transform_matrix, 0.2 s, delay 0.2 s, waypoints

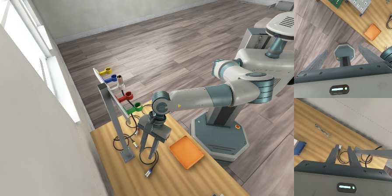R 663 -618 243, 37 -19 -91, -41 -91 2, 38. L 522 -38 475, 0 0 -100, 0 -100 0, 128. Camera 903 -535 854, -67 -17 -72, -20 98 -5
right matrix: 0.834 -0.406 0.373 0.663 -0.361 -0.913 -0.188 -0.618 0.417 0.022 -0.909 0.243; gripper: 0.038
left matrix: 1.000 0.002 0.000 0.522 0.002 -1.000 0.001 -0.038 0.000 -0.001 -1.000 0.475; gripper: 0.128

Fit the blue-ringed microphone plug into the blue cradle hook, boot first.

right matrix: 0.881 -0.468 0.073 0.687 -0.466 -0.884 -0.043 -0.619 0.085 0.004 -0.996 0.117
left matrix: 1.000 0.002 0.000 0.522 0.002 -1.000 0.000 -0.038 0.000 0.000 -1.000 0.475
